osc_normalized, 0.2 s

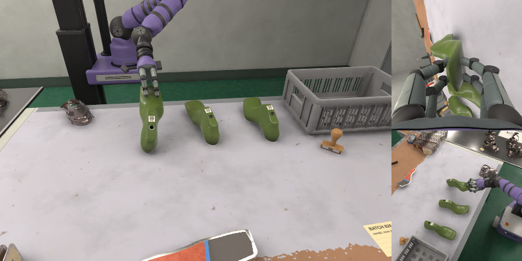R 222 -564 110, 13 -81 -58, -5 58 -82, 14, tips 18 -18 144, 18 12 145, -18 17 144, -18 -11 147. Camera 298 -1403 528, 7 82 -56, 100 -9 0

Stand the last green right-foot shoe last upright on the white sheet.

[0.097, 0.118, -0.055, -0.045, -0.177, -0.049, 1.00, 0.000, 0.000, 0.000, 0.000, 0.000, 0.000, 0.000, 0.000, 0.000, 0.000, 0.000, 0.000]
